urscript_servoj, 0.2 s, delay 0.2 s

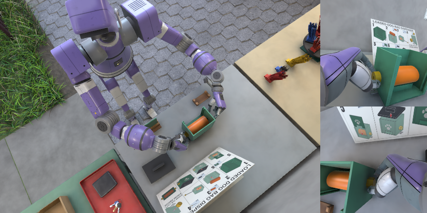R joints 71 10 -45 63 63 -72 60, 557 65 890, -43 71 -56, 78 -2 -63, 10, tips 15 30 124, 15 66 125, 6 45 63, -10 43 56. L joints 33 39 -8 80 106 -41 -26, 555 244 891, 23 -75 -63, -93 1 -36, 12, tips 16 -28 124, 16 -66 125, 7 -44 63, -10 -42 56. Torso joints 465. Base. Camera 759 -144 2037, -34 16 -93, 58 81 -7
servoj([1.2373, 0.1696, -0.7835, 1.1063, 1.0935, -1.2543, 1.0524]) # right
rq_move(228) # right
set_thumb([0.015, 0.030, 0.124]) # right
set_index([0.015, 0.066, 0.125]) # right
set_middle([0.006, 0.045, 0.063]) # right
set_ring([-0.010, 0.043, 0.056]) # right
servoj([0.5808, 0.6727, -0.1457, 1.3957, 1.8430, -0.7178, -0.4601]) # left
rq_move(223) # left
set_thumb([0.016, -0.028, 0.124]) # left
set_index([0.016, -0.066, 0.125]) # left
set_middle([0.007, -0.044, 0.063]) # left
set_ring([-0.010, -0.042, 0.056]) # left
set_torso([0.465])
set_base([0.000, 0.000, 0.0000])

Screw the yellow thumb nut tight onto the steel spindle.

servoj([1.2387, 0.1617, -0.7860, 1.1004, 1.0932, -1.2506, 1.0540]) # right
rq_move(255) # right
set_thumb([0.022, 0.068, 0.106]) # right
set_index([0.022, 0.030, 0.107]) # right
servoj([0.5270, 0.4800, 0.0628, 1.3062, 2.0154, -0.8190, -0.9641]) # left
rq_move(255) # left
set_thumb([0.020, -0.065, 0.106]) # left
set_index([0.022, -0.030, 0.108]) # left
